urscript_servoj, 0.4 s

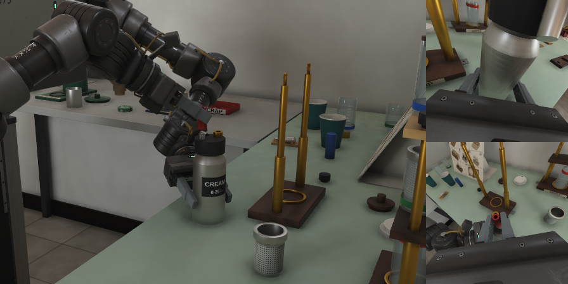R joints 68 23 -58 116 -67 -39 -72, 569 4 218, 56 61 -57, 74 -67 1, 17. L joints 60 28 -108 105 28 -42 -117, 584 16 46, 77 -54 -34, -58 -82 0, 66. Torso joints 710. Camera 1044 -827 454, -46 84 -29, 88 48 2
servoj([1.1857, 0.4056, -1.0041, 2.0215, -1.1769, -0.6729, -1.2509]) # right
rq_move(215) # right
servoj([1.0522, 0.4895, -1.8804, 1.8299, 0.4844, -0.7353, -2.0436]) # left
rq_move(103) # left
set_torso([0.710])

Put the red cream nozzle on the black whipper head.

servoj([1.1418, 0.4096, -1.0092, 2.0150, -1.1331, -0.6943, -1.3098]) # right
rq_move(255) # right
servoj([1.0528, 0.4905, -1.8802, 1.8318, 0.4842, -0.7356, -2.0434]) # left
rq_move(126) # left
